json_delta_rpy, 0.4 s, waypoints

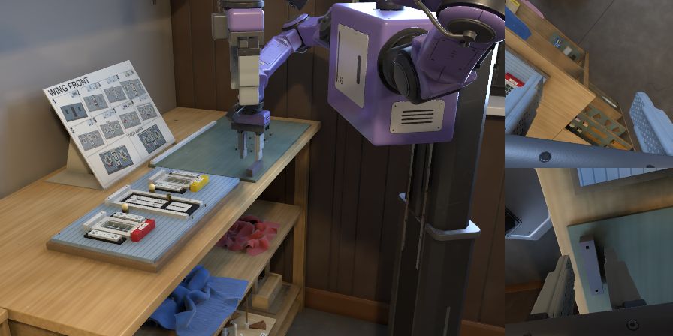R 307 -268 72, 0 0 -100, 86 -50 0, 34. L 401 300 395, 0 0 -100, 0 100 0, 94. Base. Camera 513 1139 600, -14 -92 -37, -99 15 -1

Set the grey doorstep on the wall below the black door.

{"right": {"position": {"x": -0.2, "y": -0.5, "z": -39.5}, "rotation": {"roll": -0.1, "pitch": -0.1, "yaw": 0.0}}, "left": {"position": {"x": 0.4, "y": -0.1, "z": -0.1}}}
